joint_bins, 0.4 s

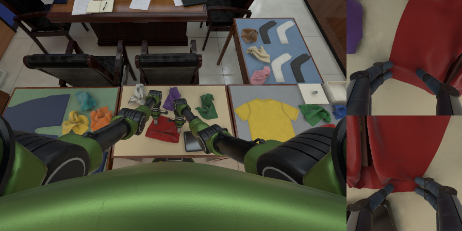R joints -25 16 45 16 -98 22, 395 -41 800, 0 0 -100, 100 0 0, 44, tips 0 -31 146, 12 30 147, -12 29 146. L joints -13 27 28 5 -94 7, 457 121 798, 0 0 -100, -100 9 0, 48, tips 0 33 146, 12 -32 147, -12 -32 147. Torso joints 828. Base. Head 0 69. Camera 91 0 1808, 36 0 -93, 0 -100 0

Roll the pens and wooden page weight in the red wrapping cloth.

128 131 122 128 131 127 88 128 129 129 128 128 128 128 128 128 128 134 116 128 135 127 96 128 128 128 128 128 128 128 128 128 128 128 128 128 128 128
